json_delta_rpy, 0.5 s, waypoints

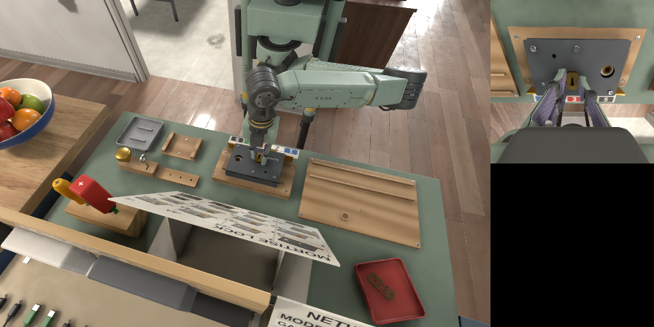R 516 18 76, 0 0 -100, 0 -100 0, 20. Base. Camera 931 109 687, -51 -17 -84, -28 96 -2

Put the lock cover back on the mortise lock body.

{"arm": {"position": {"x": 2.2, "y": -2.9, "z": 0.8}, "rotation": {"roll": 0.0, "pitch": 0.0, "yaw": -0.5}, "grip": 0.07}, "base": {"forward": -0.1, "left": 0.1, "turn_left": 0.0}}
